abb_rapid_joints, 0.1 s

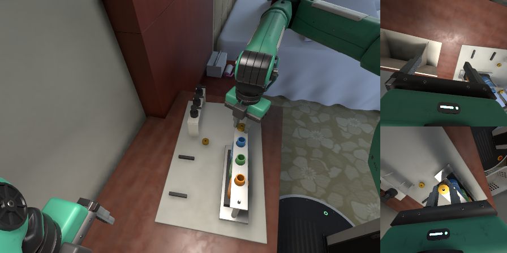R joints 92 47 -89 127 -88 91 16, 444 -166 944, 0 0 -100, -90 44 1, 27. L joints 97 39 -81 83 94 -104 45, 662 252 1061, 0 0 -100, 0 -100 0, 110. Torso joints 579. Camera 472 227 1414, 22 -59 -78, -96 -26 -7
T_ROB_R: MoveAbsJ [91.9,46.8,-89.5,127.0,-87.7,90.5,16.5], vmax, fine, tool0;
T_ROB_R: g_MoveTo 26.9;
T_ROB_L: MoveAbsJ [96.7,39.5,-80.5,83.2,93.5,-104.2,44.6], vmax, fine, tool0;
T_ROB_L: g_MoveTo 110.0;
Set_torso [578.9];

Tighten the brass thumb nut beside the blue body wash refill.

T_ROB_R: MoveAbsJ [95.1,46.8,-91.1,126.9,-85.5,89.9,43.4], vmax, fine, tool0;
T_ROB_R: g_MoveTo 0.0;
T_ROB_L: MoveAbsJ [97.6,39.1,-80.2,82.5,94.0,-105.2,44.5], vmax, fine, tool0;
Set_torso [568.0];
